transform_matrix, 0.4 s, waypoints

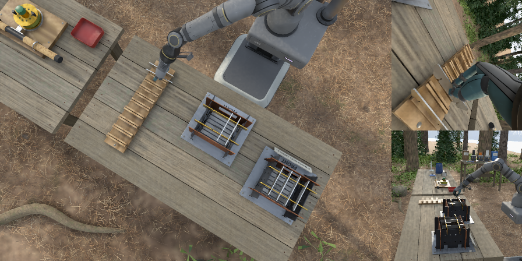R 534 -332 871, 4 -30 -95, 100 5 2, 0, tips 13 35 104, 18 43 106, 3 45 105. Base. Camera 791 -4 1919, -12 -7 -99, -51 86 0
matrix: -0.040 0.999 0.035 0.534 0.952 0.049 -0.304 -0.332 -0.305 0.021 -0.952 0.871; gripper: 0.000; thumb: 0.013 0.035 0.104; index: 0.018 0.043 0.106; middle: 0.003 0.045 0.105
base: 0.000 0.000 0.000

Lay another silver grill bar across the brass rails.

matrix: -0.274 0.938 0.214 0.542 0.917 0.322 -0.236 -0.257 -0.290 0.131 -0.948 0.945; thumb: 0.018 0.065 0.087; index: 0.016 0.021 0.094; middle: 0.004 0.034 0.099
